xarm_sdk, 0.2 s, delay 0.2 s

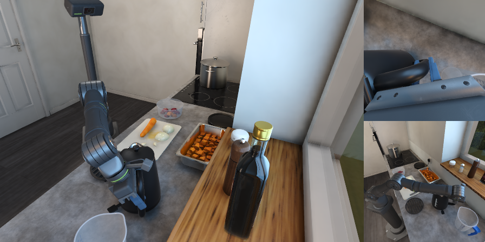R 792 102 149, 11 41 -91, 99 -15 6, 23. Camera 1268 35 715, -80 32 -51, 35 94 3
arm.set_servo_cartesian([792.1, 101.6, 149.1, 176.5, -24.9, 82.7])
arm.set_gripper_position(178)

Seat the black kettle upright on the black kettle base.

arm.set_servo_cartesian([790.7, 101.3, 153.3, 178.7, -24.8, 81.8])
arm.set_gripper_position(0)
